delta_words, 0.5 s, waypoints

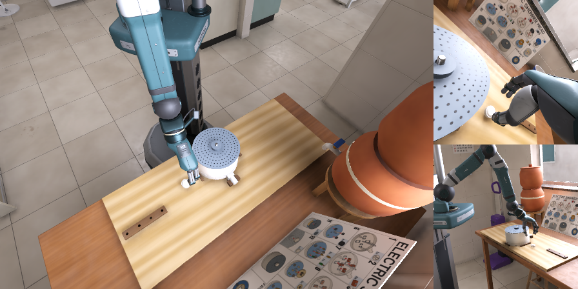R -84 638 280, -10 99 -4, 45 1 -89, 46, tips 15 16 124, 24 77 125, 6 77 125. Base. Camera 748, 1 86 52, 100 -2 0

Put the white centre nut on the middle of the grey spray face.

R left 15 down 35 near 12 tipnear 1 tipleft 1 open 1t500500500i500500500m500500500
